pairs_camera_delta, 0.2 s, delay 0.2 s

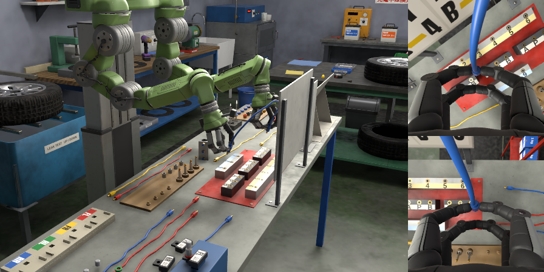R 74 54 1479, 34 93 16, -42 30 -86, 9, tips 17 -13 131, 18 12 130, -18 5 131, -18 -5 131. L 250 -25 1709, 12 99 9, -89 15 -44, 9, tips 19 12 131, 18 -13 131, -18 -5 129, -18 5 129. Base. Camera 720, 1 -94 -34

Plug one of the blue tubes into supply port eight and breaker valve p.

R: position x=+1 y=+0 z=+0 grip=-9 thumb thumb_x=+1 thumb_y=+20 thumb_z=-15 index index_x=-1 index_y=-29 index_z=-22 middle middle_x=+0 middle_y=-29 middle_z=-25 ring ring_x=+0 ring_y=+28 ring_z=-26 | L: position x=+1 y=+0 z=+0 grip=-9 thumb thumb_x=+0 thumb_y=-20 thumb_z=-15 index index_x=+0 index_y=+30 index_z=-25 middle middle_x=+0 middle_y=+24 middle_z=-21 ring ring_x=+0 ring_y=-24 ring_z=-21 | base forward=-38 left=+104 turn_left=-0.2
